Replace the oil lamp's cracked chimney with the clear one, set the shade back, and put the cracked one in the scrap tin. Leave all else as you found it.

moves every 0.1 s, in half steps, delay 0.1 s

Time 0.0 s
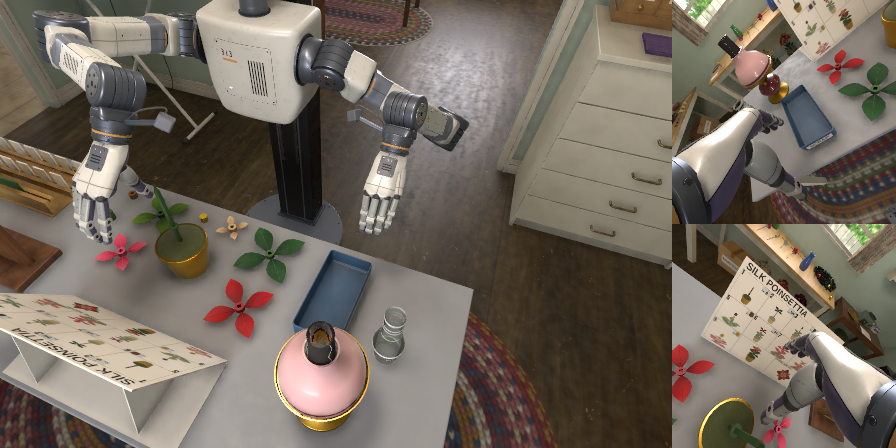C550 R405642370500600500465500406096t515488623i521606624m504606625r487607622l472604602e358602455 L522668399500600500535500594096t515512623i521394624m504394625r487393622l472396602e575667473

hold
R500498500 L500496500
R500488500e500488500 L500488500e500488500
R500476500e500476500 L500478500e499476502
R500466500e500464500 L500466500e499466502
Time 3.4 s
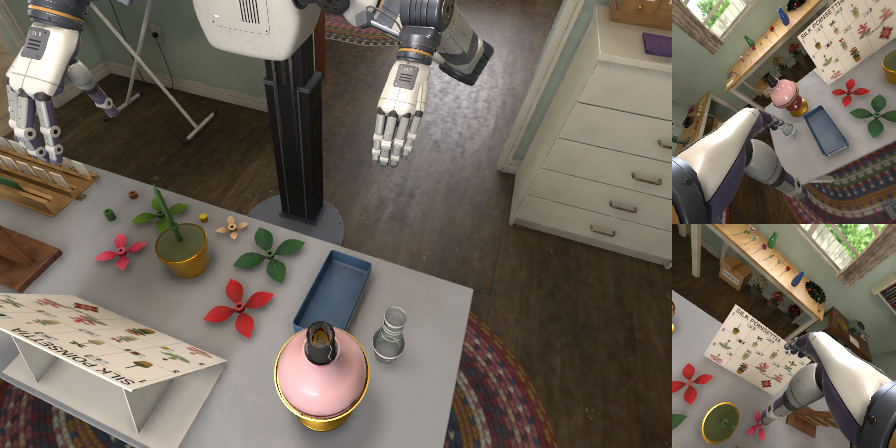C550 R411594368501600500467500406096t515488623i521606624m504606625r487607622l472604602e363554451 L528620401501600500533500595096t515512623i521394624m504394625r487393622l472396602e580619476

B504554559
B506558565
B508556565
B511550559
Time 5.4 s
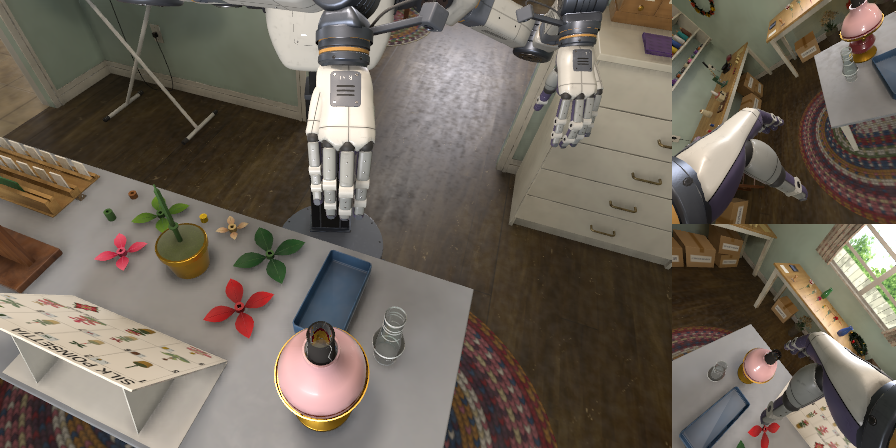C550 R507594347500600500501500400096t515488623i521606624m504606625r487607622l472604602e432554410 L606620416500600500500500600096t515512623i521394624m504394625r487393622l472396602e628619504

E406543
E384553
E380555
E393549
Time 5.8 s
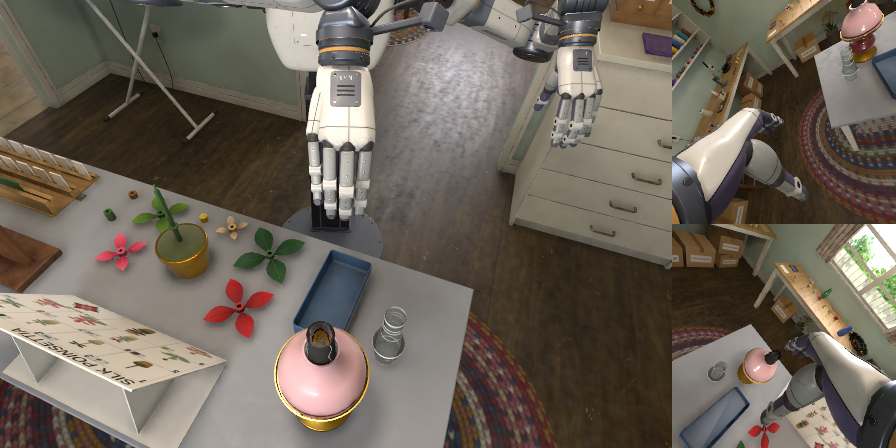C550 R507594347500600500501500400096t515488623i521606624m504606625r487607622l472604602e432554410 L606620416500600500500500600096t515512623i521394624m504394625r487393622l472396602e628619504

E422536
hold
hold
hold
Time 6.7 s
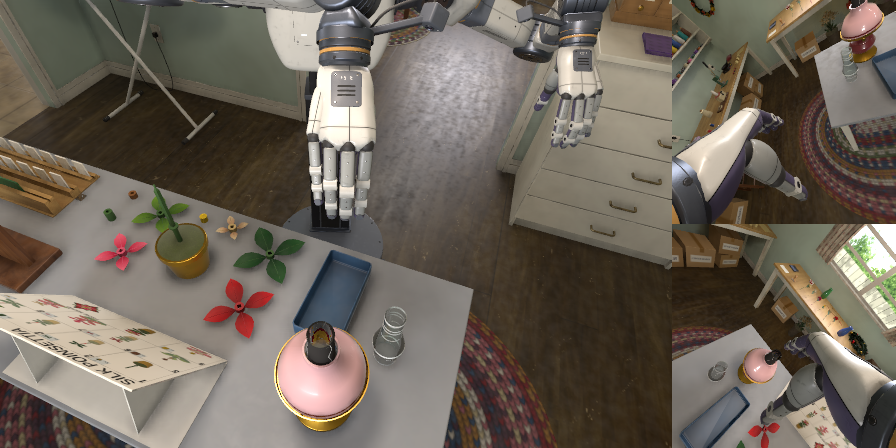C550 R507594347500600500501500400096t515488623i521606624m504606625r487607622l472604602e432554410 L606620416500600500500500600096t515512623i521394624m504394625r487393622l472396602e628619504

R492524473t500505501i500498501m500499500r500494500l500496502
R487544453500500498500t500517503i500492502m500494500r500493500l500495503
R482558435t500505500i500496500m500495500r500496500l500501500
R479570422500500498500i500498500m500496500l500499500
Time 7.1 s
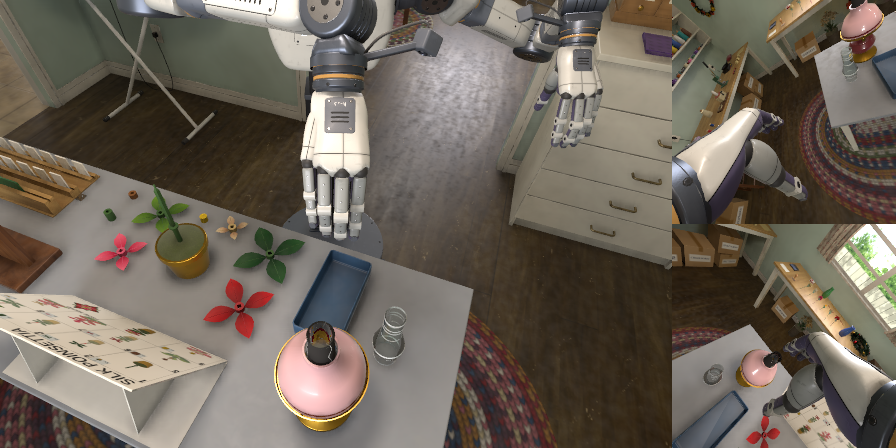C550 R505601339501600500501500400084t515500626i521598627m504600625r488598622l472599605e433558408 L606620416500600500500500600096t515512623i521394624m504394625r487393622l472396602e628619504

R477574422i500503498m500496500l500497501
R479578424498500498500i500500499
R481576427t500499500i500497500
R482576433498500498500t500509501i500496501m500498500
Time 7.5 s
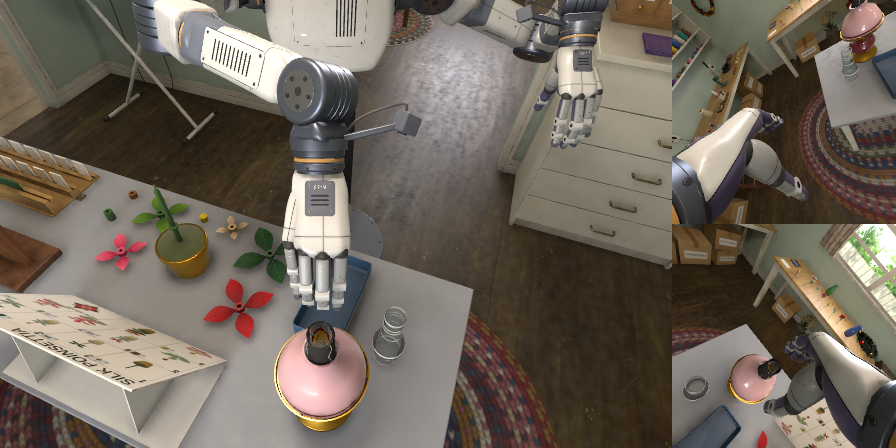C550 R500617323502600501501501400081t515500624i521597626m504595625r488595622l473593608e437569405 L606620416500600500500500600096t515512623i521394624m504394625r487393622l472396602e628619504

R484570443t500499500i500498500m500499500
R488552461498500498500t500498500
R495530480m500501500
R499512492
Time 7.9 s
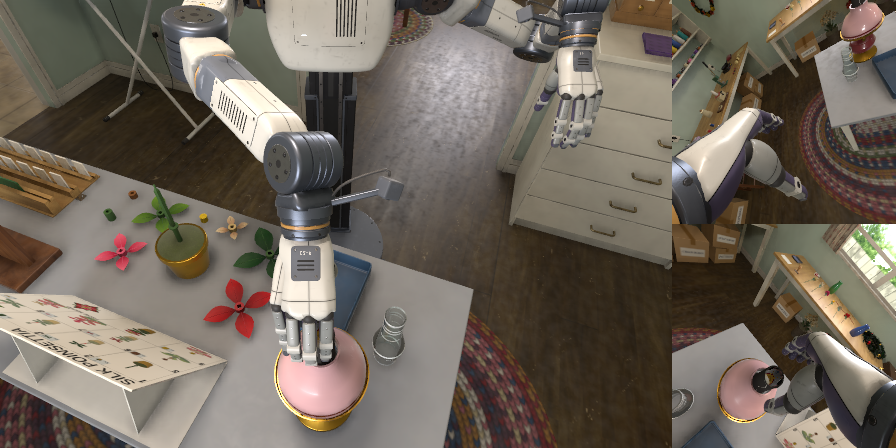C550 R497630312503600500501500400078t515500625i521594626m504594625r488595622l473593608e446579404 L606620416500600500500500600096t515512623i521394624m504394625r487393622l472396602e628619504

hold
hold
hold
R500512500t500503500i500496500m500495500r500495500l500499500
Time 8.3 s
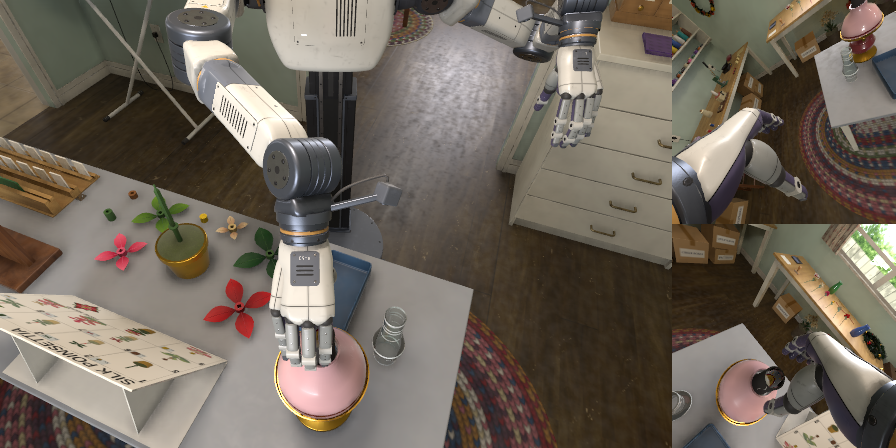C550 R497631312503600500501500400080t515500625i521594626m504595625r488595622l473593608e447580404 L606620416500600500500500600096t515512623i521394624m504394625r487393622l472396602e628619504

R500526500
R502546500t500503500
R502560498m500499500
R502566498t500509500i500495500m500498500
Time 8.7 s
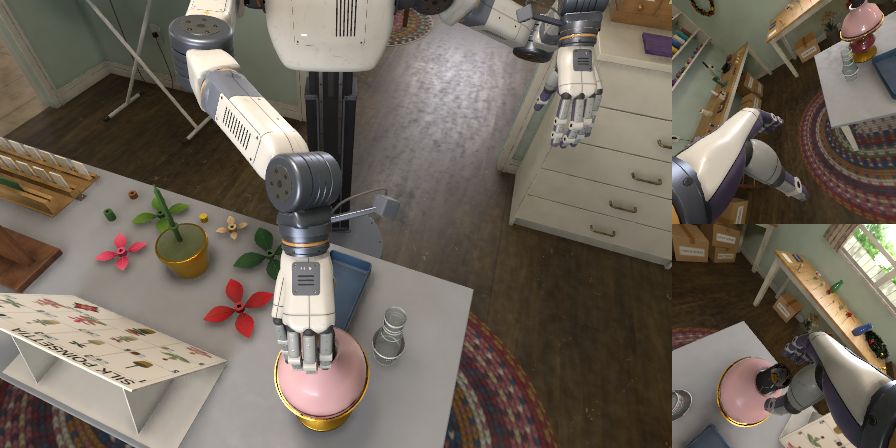C550 R497638312503600500501500400072t515503625i521590626m504590625r488591622l474588609e447583404 L606620416500600500500500600096t515512623i521394624m504394625r487393622l472396602e628619504

R500560500t500502500i500499500m500499500
R500544500t500510500i500495500m500497500
R500528500t500503500i500495500m500494500r500494500l499497500
R500516500t500509500i500489500m500488500r500488500l499491500
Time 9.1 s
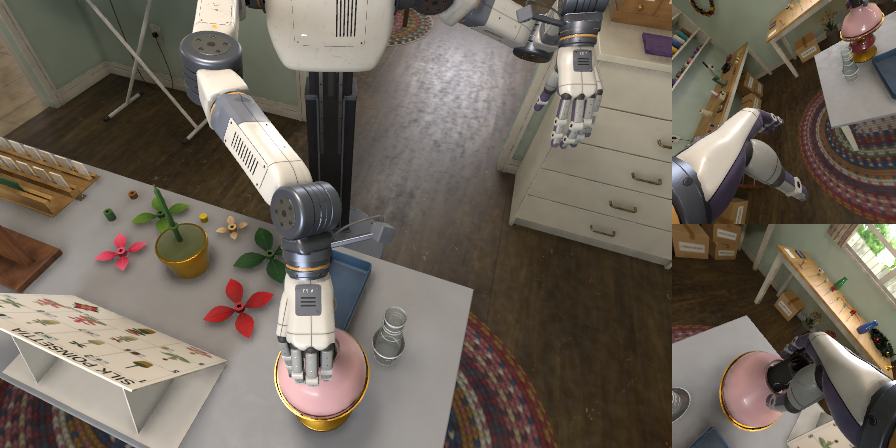C550 R497650311504600500501500400062t515510625i521586626m504588625r488590622l474588609e449590405 L606620416500600500500500600096t515512623i521394624m504394625r487393622l472396602e628619504

R500506500t500501500i500499500m500498500r500491500l499496499
Rt500510499i500496500m500499500r500494500l499498498
Rt501518497i500493499m500498499
Rt501522496i500490499m500495499
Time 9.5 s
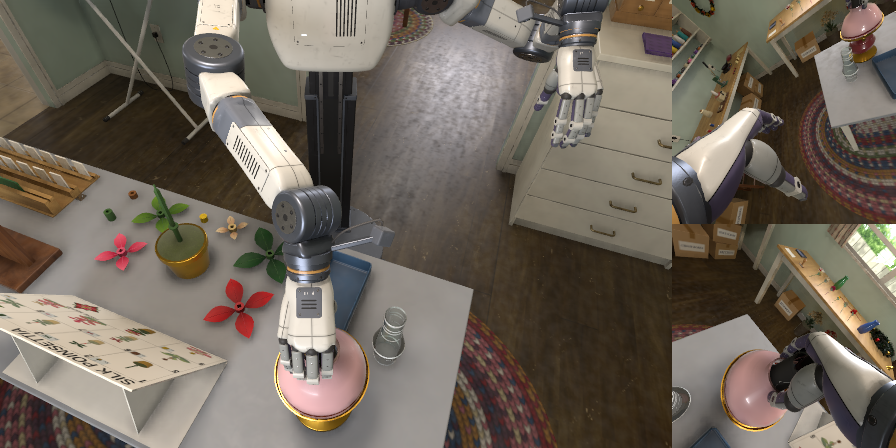C550 R497651312503600500501500400053t515514625i521581626m504583626r488579622l473581609e450591405 L606620416500600500500500600096t515512623i521394624m504394625r487393622l472396602e628619504

Ri500489499m500494499
Rt501521496i499485498m500490498r500496500l500496500
Ri499484498 Le495514490
Le489530479
Le486536475
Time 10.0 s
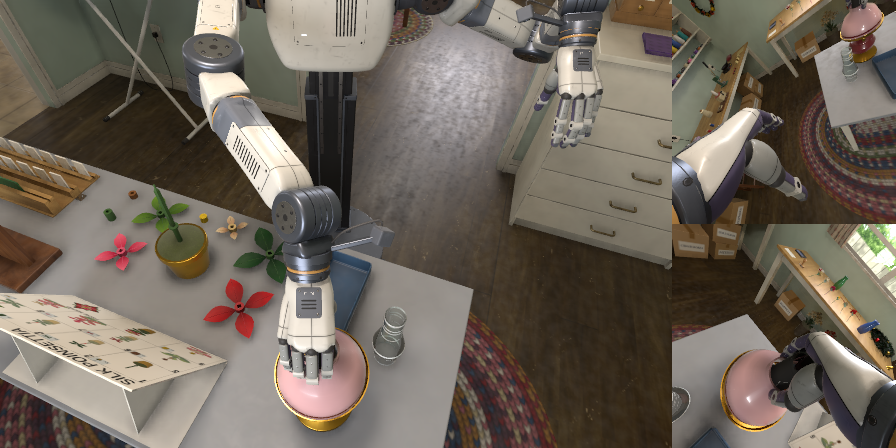C550 R497651311503600500501500400050t515516624i521581625m504582625r488576622l472578609e450591405 L606620416500600500500500600096t515512623i521394624m504394625r487393622l472396602e628620503

Le484536473
Le484536469
R500496500 L494498496t500489501i500511501m500512500r500512500l500509504
R500490500 L483496485
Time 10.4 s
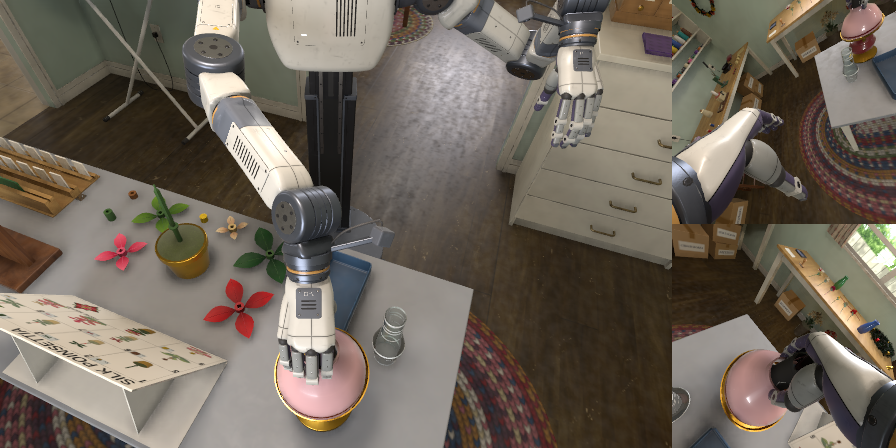C550 R497651311503600500501500400050t515516624i521581626m504582625r488575622l472577609e450591405 L606620416500600500500500600096t515512623i521394624m504394625r487393622l472396602e624628497

R500476500 L466494466500502500500t500487501i500513500m500512500r500511500l500507503
R500458500 L445492446500504500500t500494500i500503500m500501500r500506500l500504502
R498448500 L434492438500506500500t500491501i500504501m500503500r500507500l501506503
R498444500t501522495i500487498r500496499 L438494442t500496500i500505500m500505500r500504500e533418454
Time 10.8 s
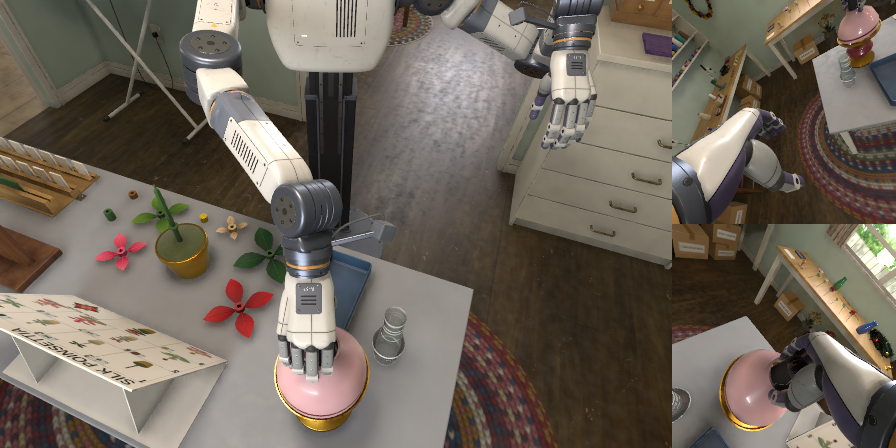C550 R497647311503600500501500400050t515516625i521580626m504582625r488575622l472577609e449589405 L598619409500600500501500600075t515498625i521409625m504407625r488407622l472405607e629621491

R500442500 L441496446498504502500t500497500i500504500m500505500r500504500e527410458
R502446502 L447496453498506502500i500502499m500505500l500502501e526388470
R500454502t499521496i499491499 L466498468498502502500t500492500i500503500e515406479
R500460502 L476498474t501480498i500510500m500506499e498490466
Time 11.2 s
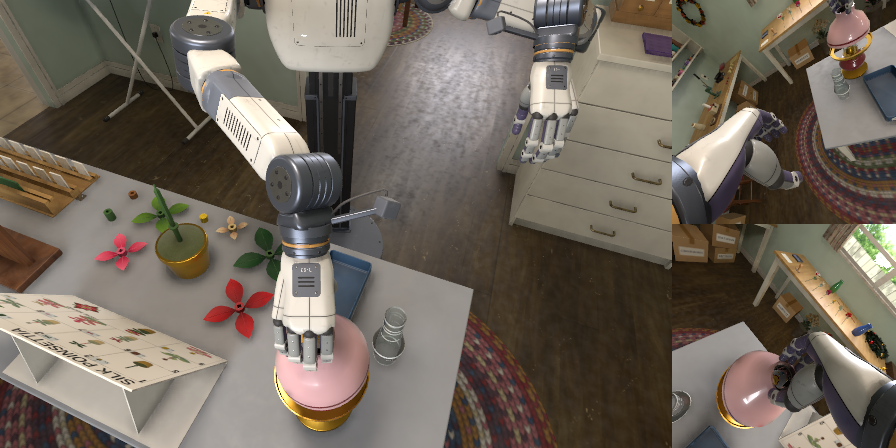C550 R497635311503600500501500400048t516517624i522577625m503582625r487574621l472577609e447583404 L586618397500600501505499600066t515493625i521413626m504412625r488412622l473410609e636599482

R500462502t499518496i499493499r501499500 L472498472498502502500t500495500i500504500m500502500e484552443
R502462500t499517497 L470498470t500508500i500497500m500499500e476556434
R498458500t498516497i499494499m501492498 L468500468500502500500t499513500e474546434
R484438503 L449500453500504500500
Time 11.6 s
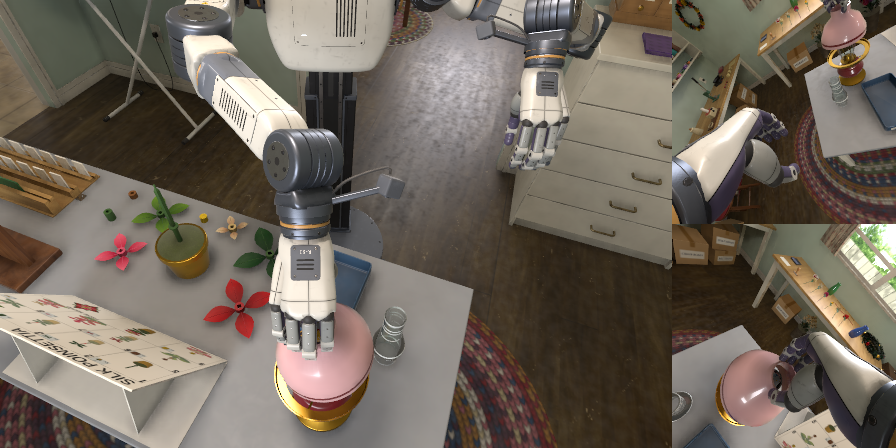C550 R497627311503600500501500400048t516516624i522577625m503582625r488574621l472577609e447578405 L580618391500600500506500600054t515485625i521417625m504415625r488413622l472411609e633603472

R468418506 L430498435500504500500
R441424508r500498500 L417496425500506500500
R417448513 L415498422500506498500
R399472516 L417500423498506498500
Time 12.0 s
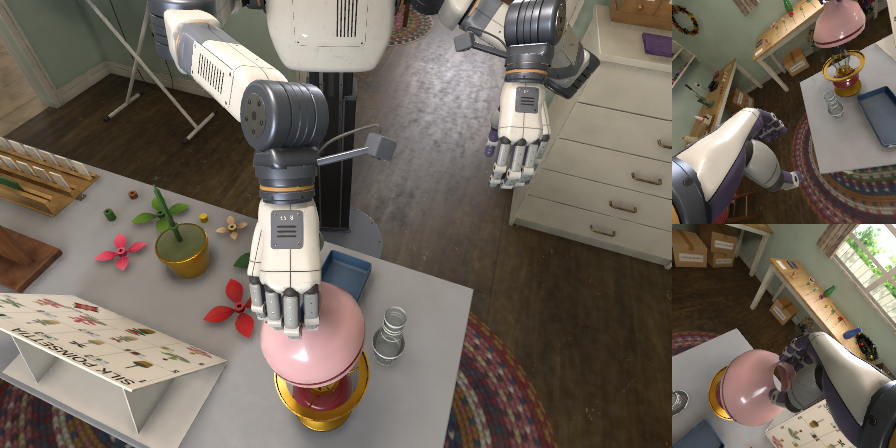C550 R491613313503600500501500400048t515516624i522577625m504582625r488575622l472577609e440571405 L567618378499600501509499600065t515493624i521414626m504413625r488413622l472411609e621613450

R393486519t500517497i499493499m501491498 L419502425498506500500
R390494521 L421502425
R392496521 L423502425498504500500
R393498519 L423502425498506500500
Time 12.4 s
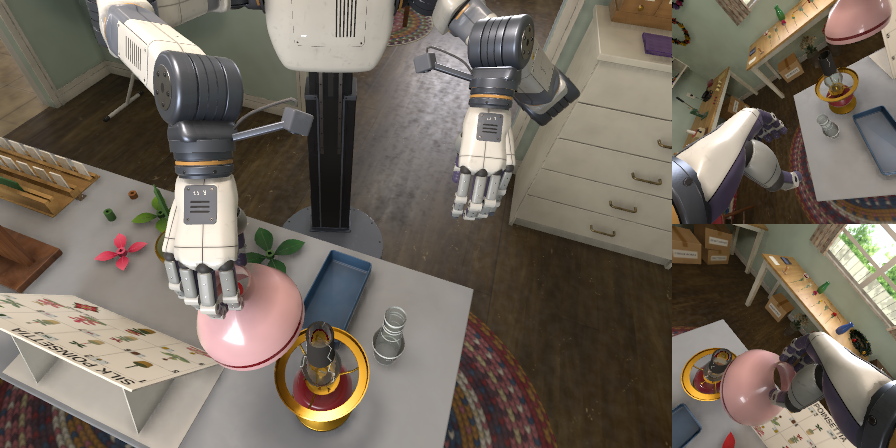C550 R468609316503600499501499400048t515516624i521577625m504582625r487574622l472577609e417568409 L549618362500600501513499599065t515493624i521414626m504413625r488413622l472411609e605615431

R395498517 L423504425498506500500
R403498516 L423506425498506502500
R419498515 L423508427498506502500
R447498511 L423510425498504500500
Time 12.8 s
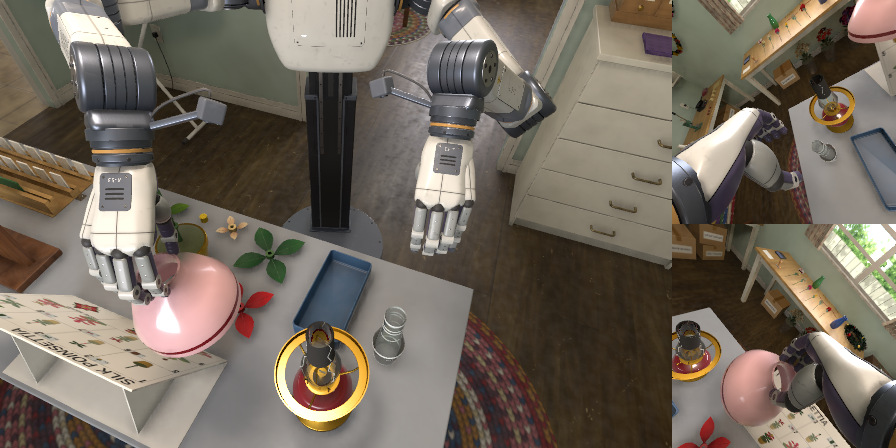C550 R445609320504600499501499400048t515516624i521577625m504582625r487574622l472577609e400569415 L531619345500600501517499598065t515493624i521414626m504413625r488413622l472411609e588612418

R476498504 L423510423498504500500
R492498501 L423512423498506502500
L427516423498506502500
L427522425498504502500
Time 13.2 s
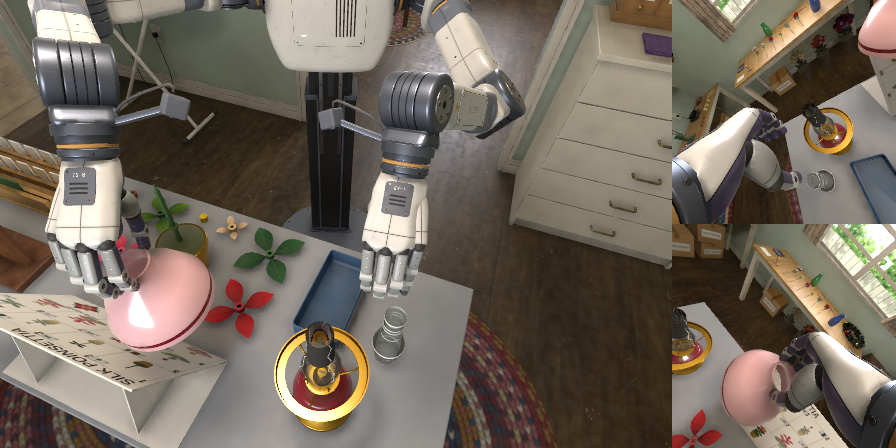C550 R438609321503600500501500400048t515516624i521577625m504582625r487574622l472577609e395570418 L514621329501600501521499598065t515493624i521414626m504413625r488413622l472411609e569606409

L428528431498504502500
L443532446e418460491
L460532461498502500500e442462498
L483520479498502502500e474476498
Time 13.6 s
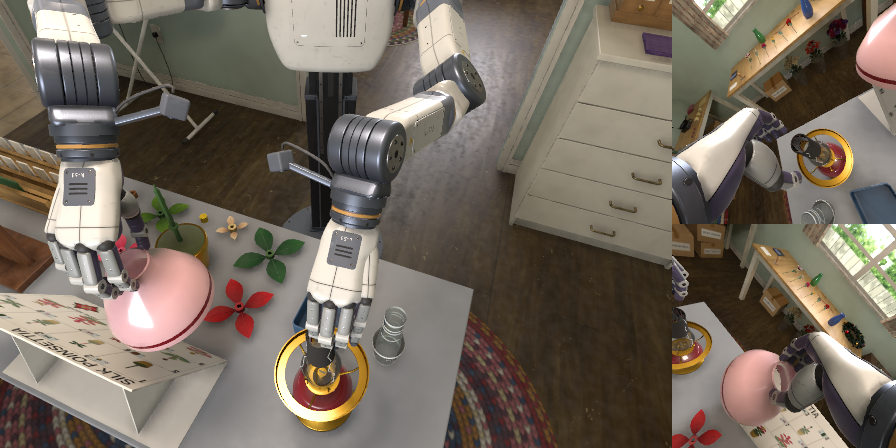C550 R438609321503600500501500400048t515516624i521577625m504582625r487574622l472577609e395570418 L499627315501600501525499597065t515493624i521414626m504413625r488413622l472411609e548597406

L497510490e492490499
hold
hold
hold
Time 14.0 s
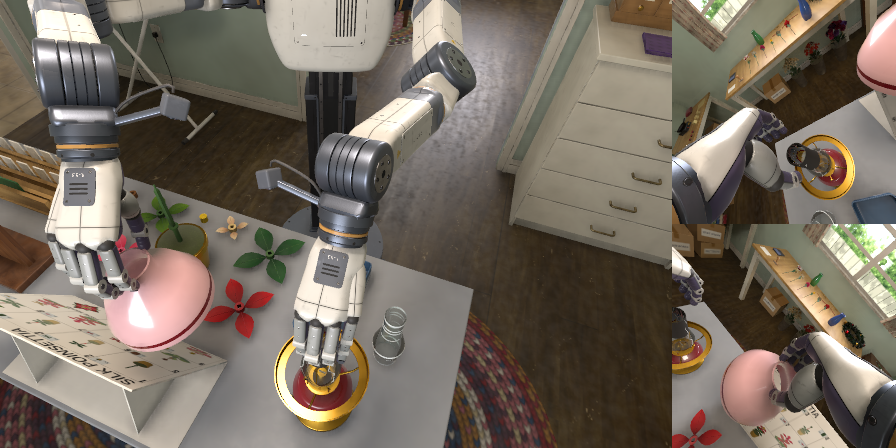C550 R438609321503600500501500400048t515516624i521577625m504582625r487574622l472577609e395570418 L496629311500600500526500597065t515493624i521414626m504413625r488413622l472411609e543593406

hold
L500508502t500495500i500504500m500505500r500505500l500504500
L500520502
L500532500i500504500l500503500e508506503
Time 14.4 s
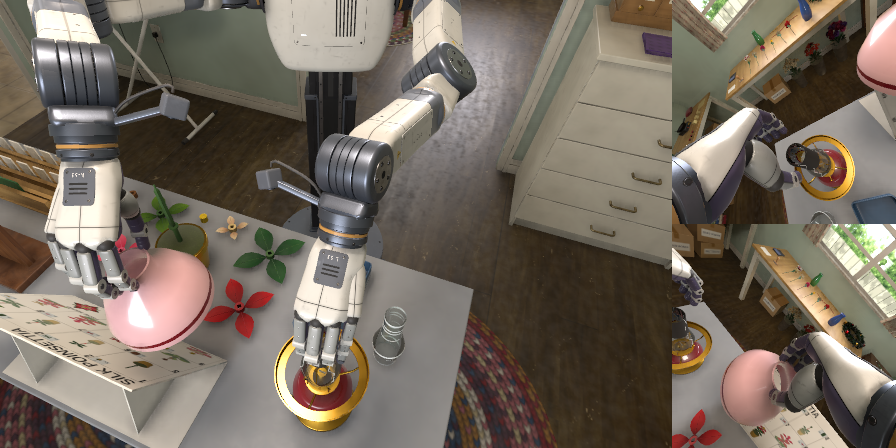C550 R438609322503600500501500400048t515516624i521577625m504582625r487574622l472577609e395570418 L496630312500600500526500597063t515492624i521414626m504414625r488414622l473412610e544594406

L500540500t500494500m500501500l500501500e510508503
L500538500t500499500i500500499e506506500
L498534502t500494500i500503500m500502500r500506500l500506500e506502500
L500520500t500496500i500505500m500505500r500505500l500503500e504502502
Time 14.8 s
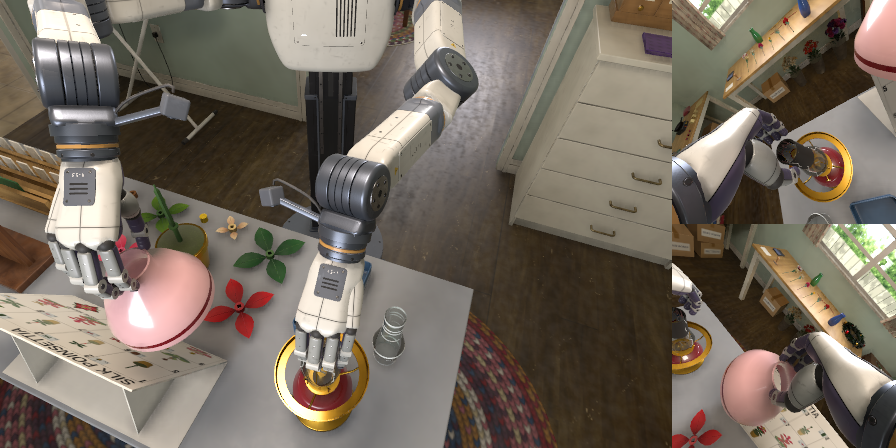C550 R438609321503600500501500400048t515516624i521577625m504582625r487574622l472577609e395570418 L496638312500600500526500597053t515486624i521418625m504418625r488418622l473416610e545596406

L502510502t500489500i500512500m500512500r500512500l500510500
Lt500491500i500512500m500512500r500505500l500510500
Lt500493499i500503499m500501499r500504500l500505500
L500500500t501486497i500505499m500500499r500502500l500502500
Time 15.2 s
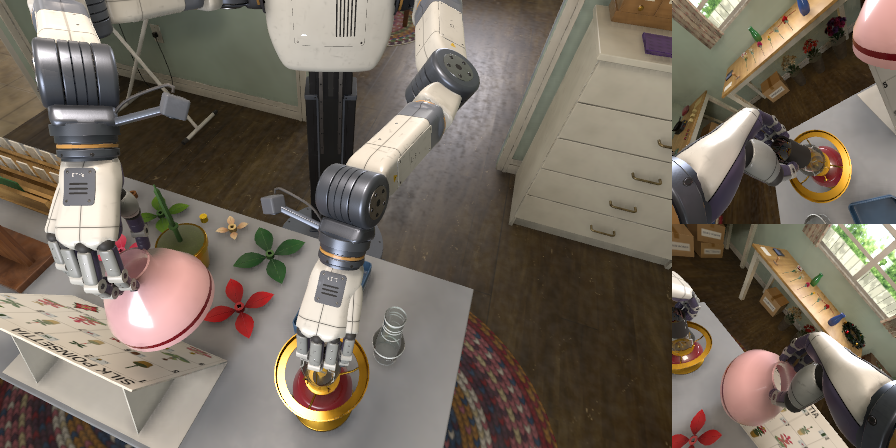C550 R438609321503600500501500400048t515516624i521577625m504582625r487574622l472577609e395570418 L496641312500600500526500597035t515478624i521428625m504428625r488428622l472426610e546596406

Lt502478494i500508498m500502498
Lt502482495i500511498m500505499
Lt502482495i499514497m500509498r500503500l500502500
L500492500
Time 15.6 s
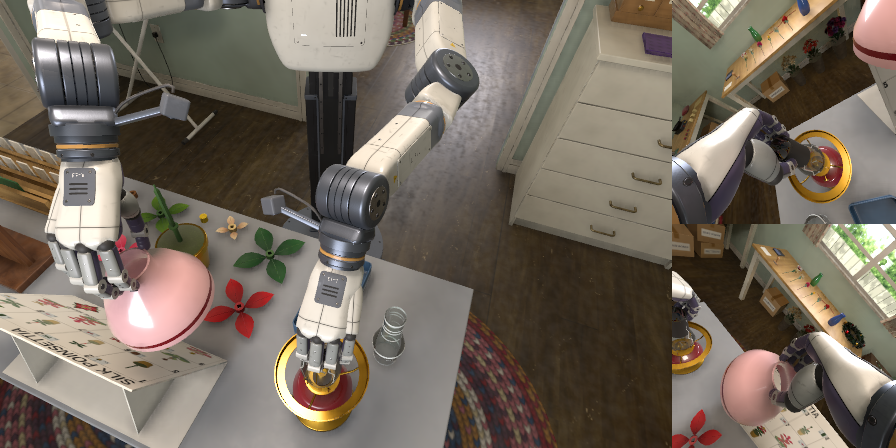C550 R438609321503600500501500400048t515516624i521577625m504582625r487574622l472577609e395570418 L496641312500600500526500597033t515474623i521427625m504426625r488430622l472428610e545596406

L500484502t501482495l500502500
L500464502
L504446506
L513434523
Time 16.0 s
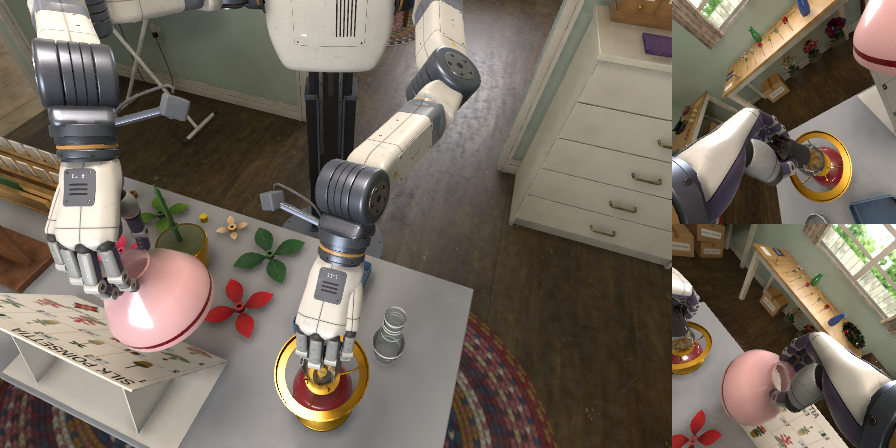C550 R438609321503600500501500400048t515516624i521577625m504582625r487574622l472577609e395570418 L496638312500600500526500597033t516475624i521427625m504427625r488432622l472430610e546595406

L527434542
L542446561
L553464580
L558484592e613520523
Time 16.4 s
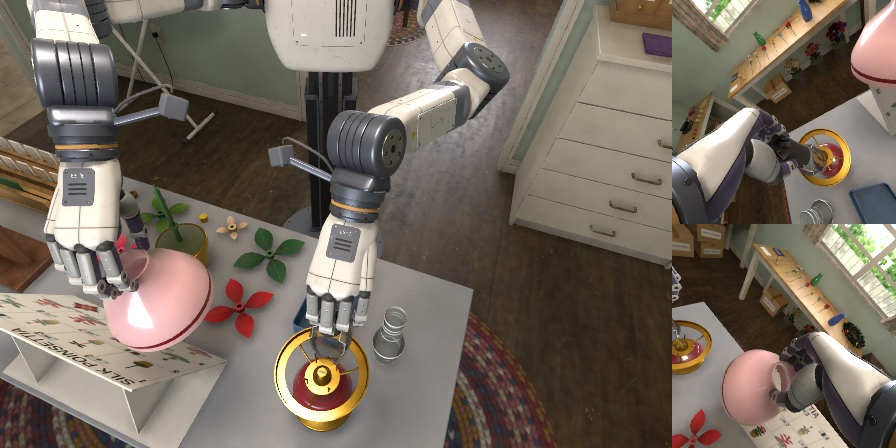C550 R438609321504600500501500400048t515516624i521577625m504582625r487574622l472577609e395570418 L501625320500600500526500597033t516475624i521427625m504427625r488432622l472430610e560594405

L558498594e606520531
L558516594e598528538
L556530592e589532544
L553544586e581532547
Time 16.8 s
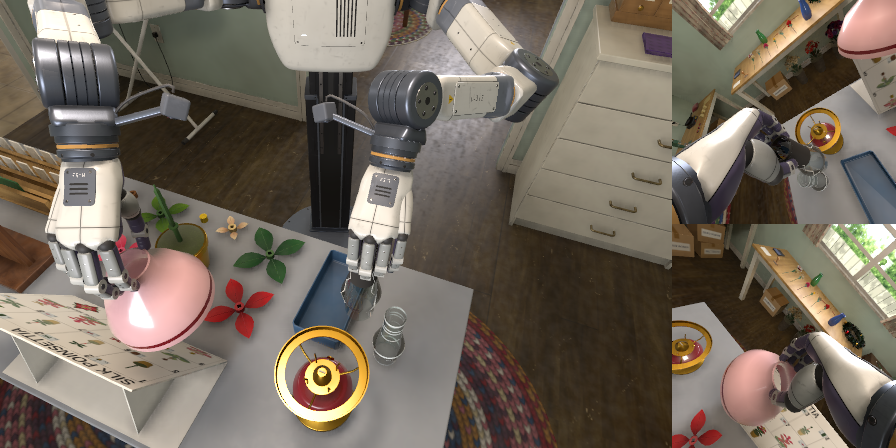C550 R438609321504600500501500400048t515516624i521577625m504582625r487574622l472577609e395570418 L513624339500600499525501597033t516475624i521427625m504427625r488432622l472430610e584599412

L549558579e573534551
L542574567e561540552
L536586558e551540551
Rt501517497i498493499m502490498 L529596548e539540547
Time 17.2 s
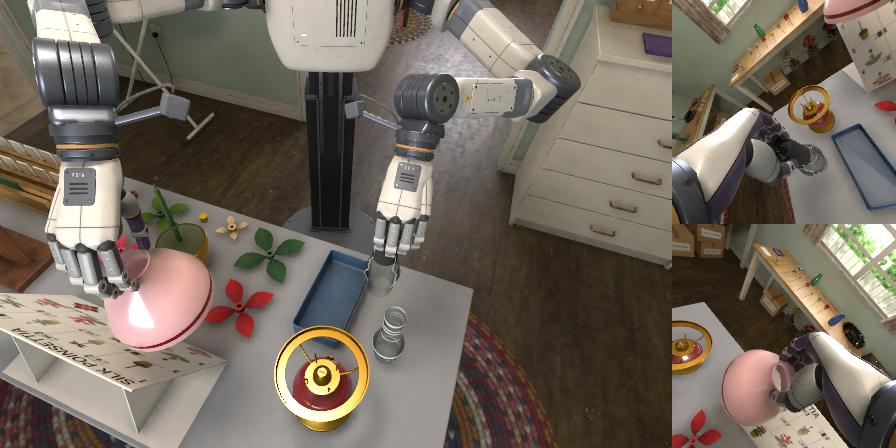C550 R438609321503600500501500400048t515516624i521577625m504582625r487574622l472577609e395570418 L524636356500600499526501597033t516475624i521427625m504427625r488432622l472430610e599607423

L522598535e527540542
L514602525e514540533
L509596515e506536526
L503576508
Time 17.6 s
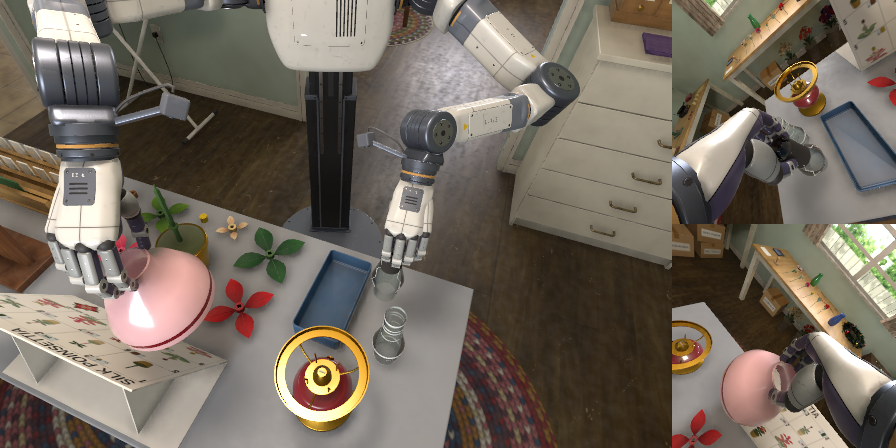C550 R438609321503600500501500400048t516516624i520577625m505582625r487574622l472577609e395570418 L529657364500600500526500597033t516475624i521427625m504427625r488432622l472430610e606615432

L502556504
L500538502t500481495
L500524500
L500510500
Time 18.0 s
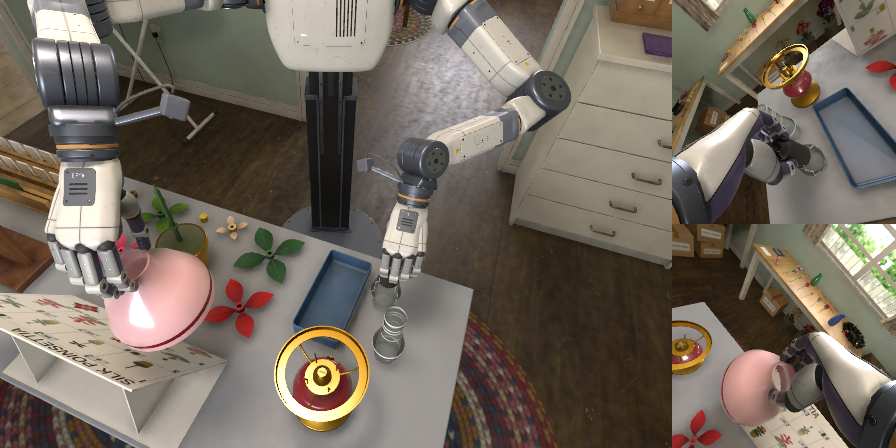C550 R438609321503600500501500400048t516516624i520577625m505582625r487574622l472577609e395570418 L530671365500600500526500597033t515475624i521427625m504427625r488432622l472430610e606621435

hold
L500500502
hold
hold
Rt499517497m500491498r501498499
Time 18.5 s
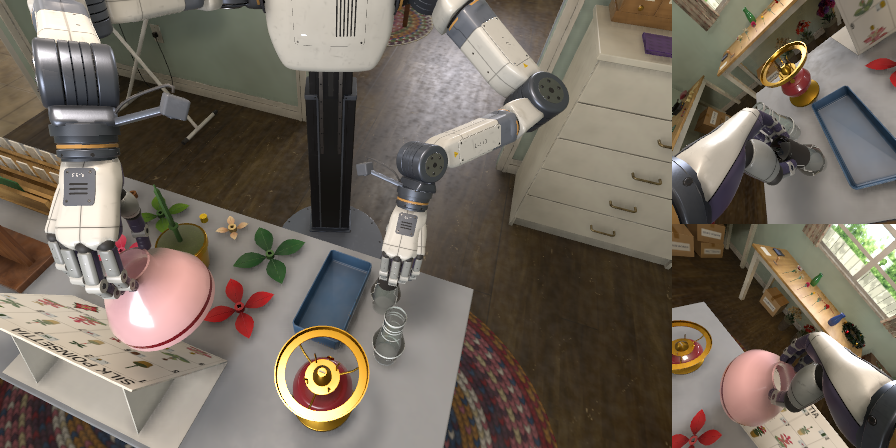C550 R438609322503600500501500400048t516516624i520577625m505582625r487574622l472577609e395570418 L529672365500600500526500597033t514475624i521428625m504427625r488432622l472430610e605622435

Lt501485496i500510498m501506499
Lt500495499i500503500m500502500
Lt500501500i500499500m500499500r500499500l500499500
Lt500503500i500497500m500497500r500496500l500496500
Lt500505500i500495500m500495500r500494500l500494500
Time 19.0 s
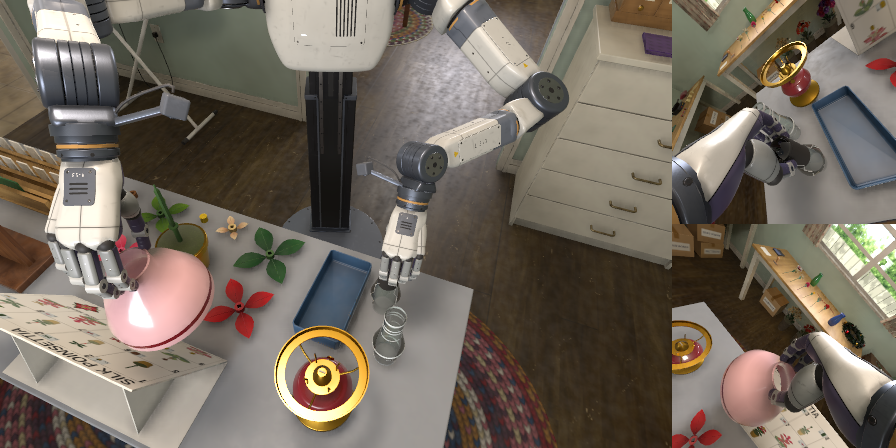C550 R438609322503600500501500400048t516516624i520577625m505582625r487574621l472577609e395570418 L529672365500600500526500597035t514476624i521427625m504426625r488432622l472430610e605622435

Lt500508500i500494500m500494500r500490500l500490500
Lt501506500i500497500m500498500
hold
L500498500i500501500
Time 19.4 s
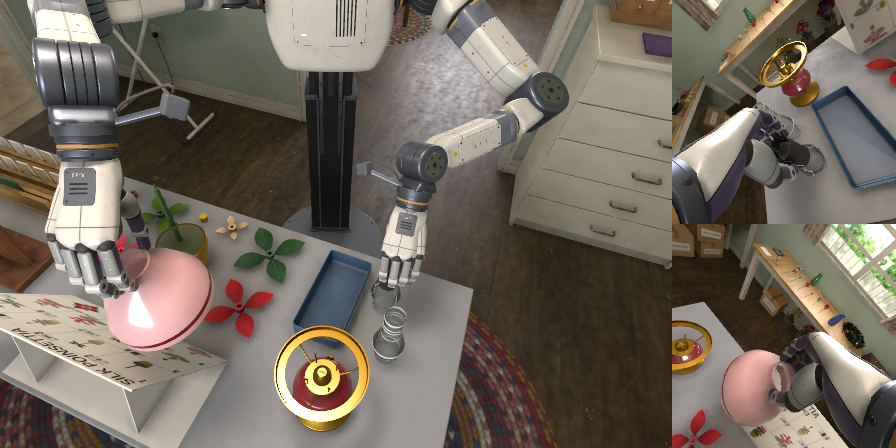C550 R438609321503600500501500400048t516516624i520577625m505582625r487574621l472577609e395570418 L529672365500600500526500597048t514483624i521421625m504420625r488423622l472420610e605622435

L500490500
L500476498t500506500i500495500m500495500r500494500l500494499
L501458490t500509500i500492500m500492500r500492500l501494500
L499446478r500493500
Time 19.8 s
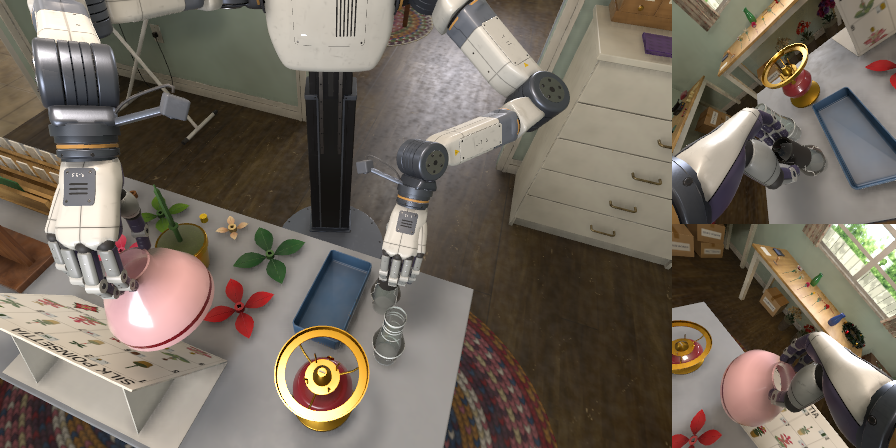C550 R438609321503600500501500400048t516516624i520577625m505582625r487574621l472577609e395570418 L529670364500600500526500597050t515485624i521421625m504420625r488420622l472418610e605621435

L499450450
L499462424l500498500e470476460
L500480406e459478455
L498494402
